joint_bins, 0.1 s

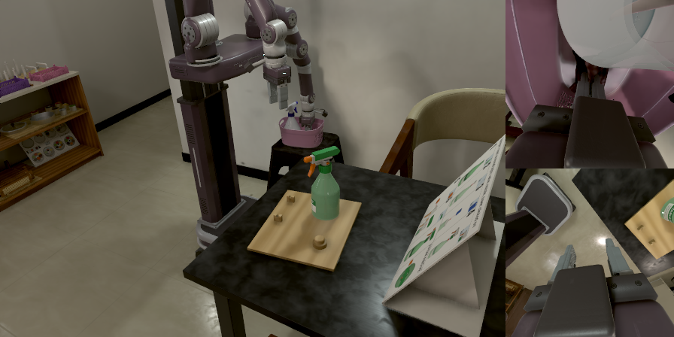R joints 5 2 52 96 0 31 -65, 378 -215 1004, 0 0 -100, 87 -50 0, 56. L joints 79 114 28 31 -2 9 115, 117 474 522, -1 -1 -100, -19 98 0, 8. Torso joints 794. Base. Camera 1062 -1290 1488, -53 69 -49, 82 56 -10

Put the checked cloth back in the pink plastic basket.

128 128 128 128 128 128 128 152 128 128 128 128 128 128 128 16 128 128 128 128
